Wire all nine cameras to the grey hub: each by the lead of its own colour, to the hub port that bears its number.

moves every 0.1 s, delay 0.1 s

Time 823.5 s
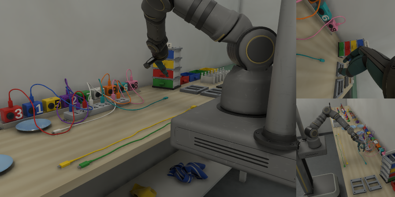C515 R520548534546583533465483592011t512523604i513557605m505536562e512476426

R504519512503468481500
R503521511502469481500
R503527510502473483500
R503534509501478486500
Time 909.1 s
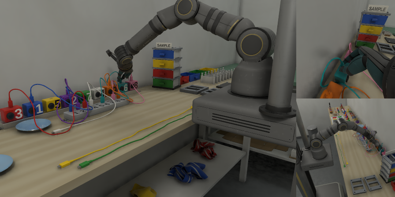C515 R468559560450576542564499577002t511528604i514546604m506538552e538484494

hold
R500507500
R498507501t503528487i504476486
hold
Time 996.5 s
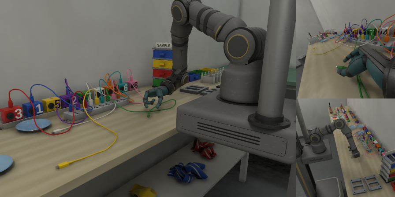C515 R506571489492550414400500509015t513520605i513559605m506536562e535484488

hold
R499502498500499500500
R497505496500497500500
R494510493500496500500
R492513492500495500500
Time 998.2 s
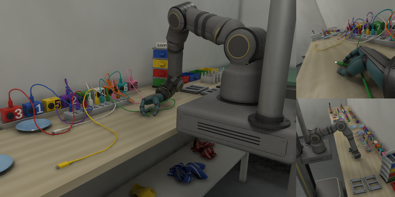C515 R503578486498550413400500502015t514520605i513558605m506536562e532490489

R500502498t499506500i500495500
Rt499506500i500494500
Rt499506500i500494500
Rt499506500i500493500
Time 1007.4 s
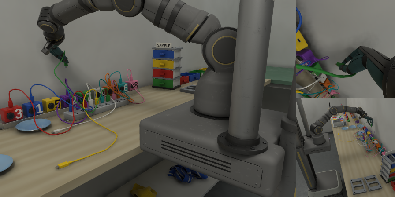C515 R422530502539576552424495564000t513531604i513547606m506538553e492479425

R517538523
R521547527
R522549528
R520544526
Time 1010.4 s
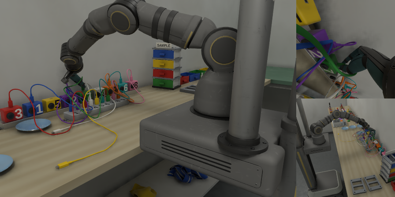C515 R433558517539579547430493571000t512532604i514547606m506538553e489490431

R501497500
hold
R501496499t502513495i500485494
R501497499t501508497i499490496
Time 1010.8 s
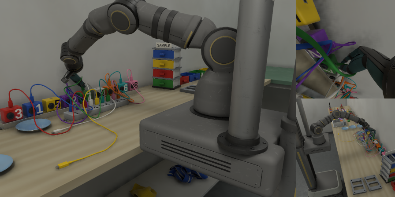C515 R433557517539579547430493571000t512532604i516547606m506538553e489490431

R501499499t501507498i500491497
R501501500
R500502500
R500503500
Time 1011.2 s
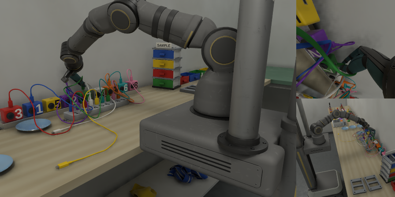C515 R433557517539579547430493571000t512531604i513547606m506538553e489489431

R500504500
hold
Ri502490496
Rt502511497i502488496
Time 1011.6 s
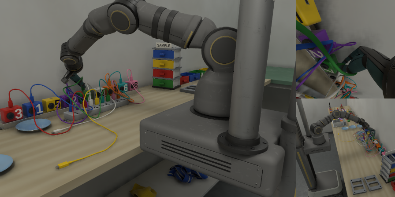C515 R433558517539579547430493571000t512531605i513547606m506538553e489490431

Rt502512496i502487495
Rt502514495i502486494
Rt502516494i503484493
Rt503520492i504480491
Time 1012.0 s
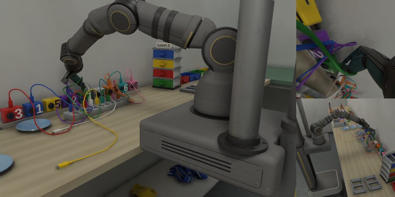C515 R433558517539579547430493571000t512531605i513547606m506538553e489490431

R501502502499502499500t504526488i505474487
R501503502500505499500t504526487i505473486
R502505500505507506500
R504505499510507512500i505473485
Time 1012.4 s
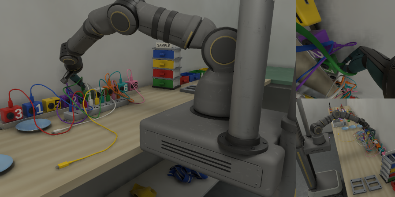C515 R432558517540579546431493572000t511532604i514546606m506538553e489491431

R502506499505507505500
R500506502498506496500
R501506502500506500500
R504507499507505509500
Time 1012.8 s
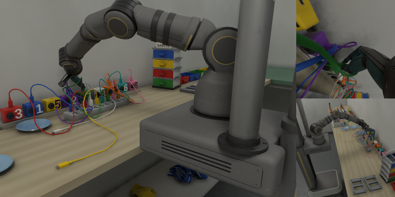C515 R432559517539578548437485576000t510534604i514547606m506538553e487493428

R504507498505504507500
R502507500499503499500
R501506502497502497500
R502506501499502500500
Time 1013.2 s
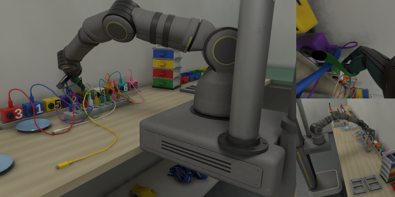C515 R432559516538578550441479578000t509535603i514548606m506538553e486495427

R503506500501501503500
hold
hold
R503505501500501500500
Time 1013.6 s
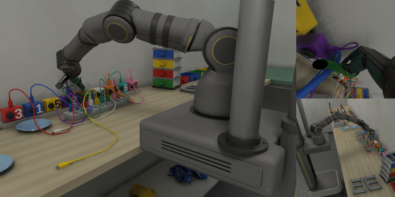C515 R432559516538578549442479578000t508535603i514548606m506538553e486495427

R503505501
hold
R503506501500500500500t508524488i505470483
R505507499503501504500
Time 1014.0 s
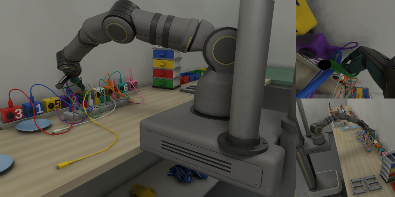C515 R432559516538578550442478579000t508535603i514548606m506538553e486496426

R507508498506502508500t509525488i506469483
R508507498506502508500
R508507499502501503500t509524488
R504508503494501493500t509524487
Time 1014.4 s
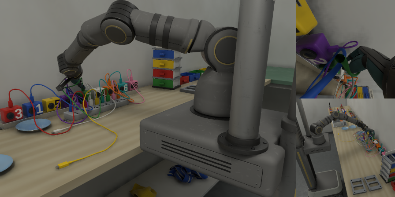C515 R433560516533578553444471578000t507536602i513549606m506538553e485496422

R499507506488501485500
R499507506487501485500
R501506504492500491500
R506507500501500503500
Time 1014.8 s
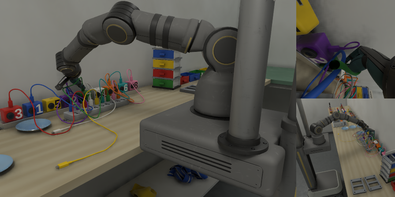C515 R432560516541578548443481580000t506537602i513549607m506538553e486497428

R509506497510500513500
R509505496510500514500
R508504498506501508500
R503504502497501497500
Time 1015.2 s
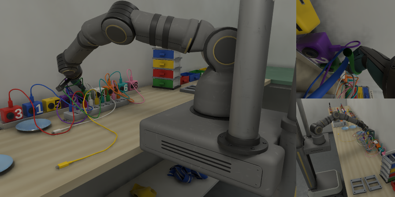C515 R433561516535578552444473578000t507537602i513549607m506538553e485496423

R500504504490501488500
R500504505489501487500
R502504504493500492500
R504504501499500500500
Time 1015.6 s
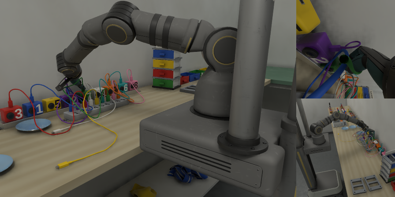C515 R433561516539578549443479579000t507537602i513549607m506538553e486496427

R506505500504500506500
hold
R505505500501501502500
hold
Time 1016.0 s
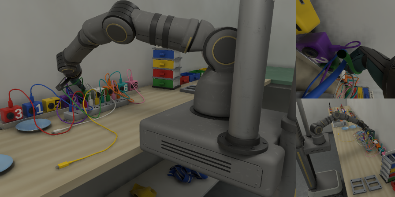C515 R433561516537578550443477579000t507537602i513549607m506538553e486496426

hold
R504504501
hold
hold
R502502501t509524488
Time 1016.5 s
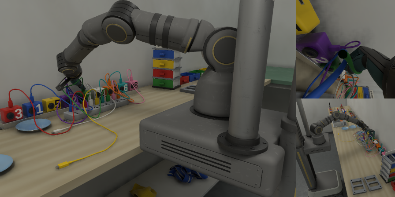C515 R433561516537578550443477579000t507537602i513549607m506538553e486496426

R501500501500500500500t508516493i505475488m500500502
Rt506500500i501492496m500497504
R501499499t506489502i500504499m500499508
R500494495499499500500t505488502i499506499
R500486489499498501500t504489501i500506499
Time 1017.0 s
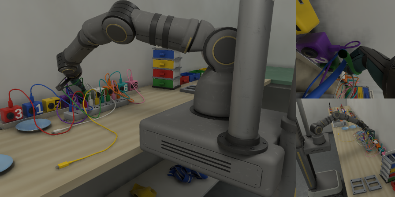C515 R433561516537578550443477579001t512530604i513551606m506536559e486496426

R504473478t501495500m500500502
R511464468t500499500i500502500
R520460459
R528462457500501500500i500499500
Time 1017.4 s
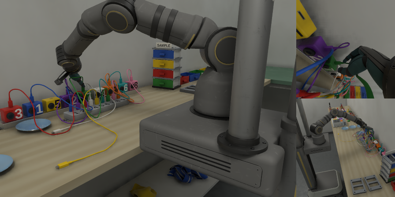C515 R434553509536579550442477578010t513523604i513556605m506536562e487489420

R528469463500502499500i500498500e521460467
R524478472e519470476
R516487483t500502500i500499500
Rt500501500
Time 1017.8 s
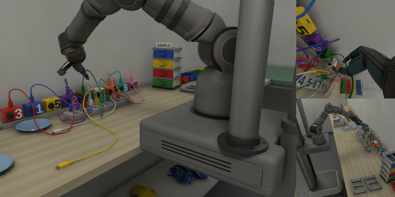C515 R442543498536579550443477579009t513524605i513555605m506536562e493476409

hold
hold
hold
hold
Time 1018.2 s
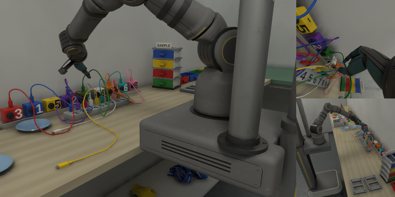C515 R443542497537579550443477579008t513525605i513555605m506536562e495474407

hold
hold
B499499500
B491496500
B477490500
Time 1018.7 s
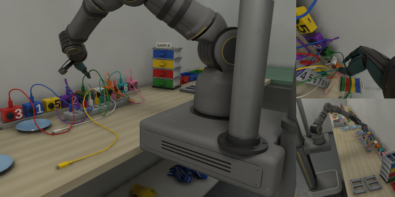C515 R443543497537579550443477579008t513525605i513555605m506536562e495474407

B463485500
B457482500
B461484500
B473489500
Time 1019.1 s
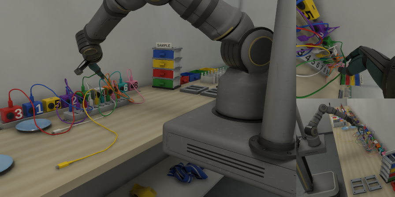C515 R459542492537579550443477579008t513525605i513555605m506536562e508474403

hold
hold
hold
hold
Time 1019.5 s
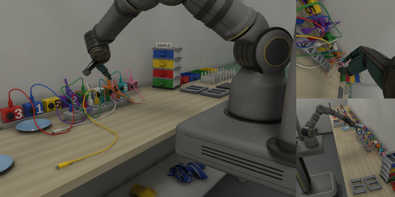C515 R463543490537579550443477579008t513525605i513555605m506536562e515474401

hold
hold
hold
R498497483493496504500t500498500i500501500
R496494463485492508500
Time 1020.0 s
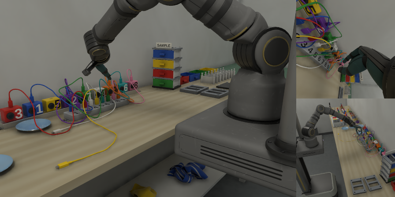C515 R464543490537579550443477579008t513525605i513555605m506536562e515474401

R493490442477488512500
R492488430473485514500
R491487423470484515500
R491487422469483516500
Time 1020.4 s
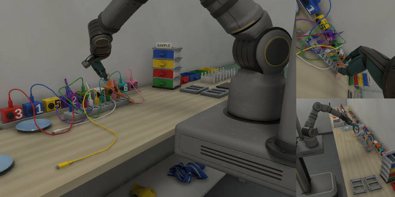C515 R461541476524590537437486576011t513523605i513556605m506536562e525463401

R491488426470484515500
R492489433473486514500
R494494446478491513500
R498500457481496513500
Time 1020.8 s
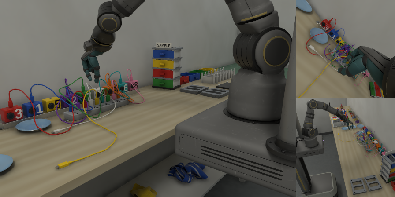C515 R458538452505599510426497567011t513523605i513556605m506536562e539453405

R501509458480500517500
R503516451477502521500
R504521444474504524500
R505522439473505526500
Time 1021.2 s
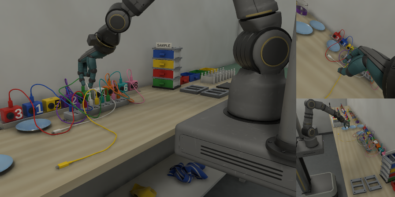C515 R457540437488599488424499565011t513523605i513556605m506536562e546450407

R505524437472505527500
R505525436471505527500
R504527437471505528500
R504530439471505527500
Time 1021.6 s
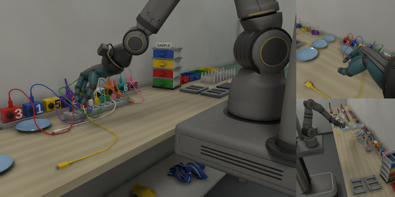C515 R457547417461584463428498570011t513523605i513556605m506536562e546450407

R504538446475504524500
R504546455479503520500e435546483
R503550469486502513500
R502548482492501508500
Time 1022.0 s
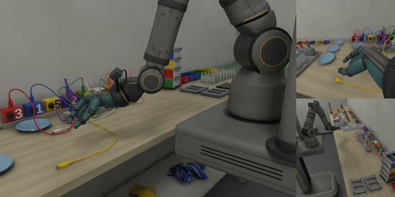C515 R457557398440558445432499573011t513523605i513556605m506536562e530458403

R501538491
R501528497
R501516500
hold
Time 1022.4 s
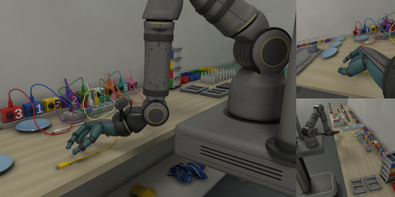C515 R458570393436550442433500574011t513523605i513556605m506536562e517471400

hold
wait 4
R499499501
hold
hold
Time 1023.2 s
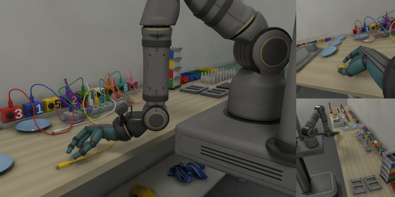C515 R458572393436550442433500574011t513523605i513556605m506536562e516473400

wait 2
R498502501
R495505501
R490509502500499500500
R488512502500498500500
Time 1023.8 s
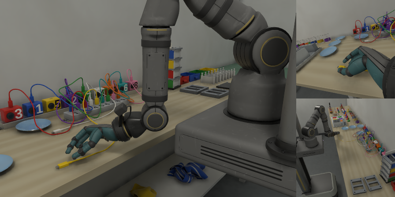C515 R457572394436550442433500574011t513523605i513556605m506536562e515474400

R488514502
R491515502
R494512501
R497509501
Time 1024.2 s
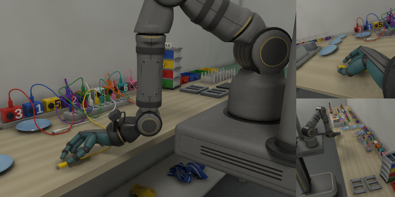C515 R453576394437550441431500573011t513523605i513556605m506536562e513478401

R499505501
hold
Rt499500500
Rt498501500i499500500
